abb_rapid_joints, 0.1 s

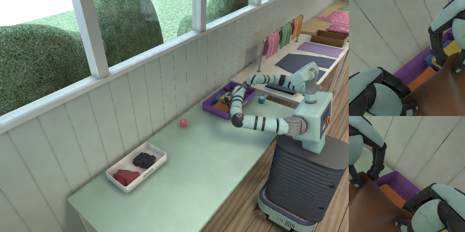R joints 84 46 -51 98 80 -89 91, 619 -52 149, 4 24 -97, 99 10 7, 5, tips 15 33 103, 17 52 105, 4 51 104. L joints 93 49 -63 97 81 -79 93, 620 41 149, 4 -24 -97, -99 11 -7, 6, tips 14 -33 103, 17 -51 105, 4 -52 104. Torso joints 158. Base. Camera -154 1564 1267, 53 -60 -59, -77 -64 -5
T_ROB_R: MoveAbsJ [84.3,46.1,-50.7,97.9,79.8,-88.6,90.6], vmax, fine, tool0;
T_ROB_R: g_MoveTo 5.2;
T_ROB_R: Set_thumb [14.6,33.3,102.9];
T_ROB_R: Set_index [17.3,51.5,104.8];
T_ROB_R: Set_middle [4.1,50.8,104.4];
T_ROB_L: MoveAbsJ [92.7,49.0,-62.8,97.0,81.1,-79.4,92.6], vmax, fine, tool0;
T_ROB_L: g_MoveTo 5.7;
T_ROB_L: Set_thumb [13.9,-33.4,102.7];
T_ROB_L: Set_index [16.8,-51.3,104.6];
T_ROB_L: Set_middle [4.0,-52.2,104.4];
Set_torso [157.9];
Set_base [0.0,0.0,0.0];

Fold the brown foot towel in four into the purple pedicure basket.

T_ROB_R: MoveAbsJ [83.9,44.0,-50.6,92.9,77.5,-85.5,86.5], vmax, fine, tool0;
T_ROB_R: g_MoveTo 0.0;
T_ROB_R: Set_thumb [14.8,46.9,97.3];
T_ROB_R: Set_index [16.8,40.7,100.8];
T_ROB_R: Set_middle [4.2,47.1,103.0];
T_ROB_L: MoveAbsJ [91.8,46.8,-62.8,91.8,79.3,-76.7,88.7], vmax, fine, tool0;
T_ROB_L: g_MoveTo 0.0;
T_ROB_L: Set_thumb [15.0,-46.3,97.5];
T_ROB_L: Set_index [16.9,-41.5,101.1];
T_ROB_L: Set_middle [4.1,-47.7,102.5];
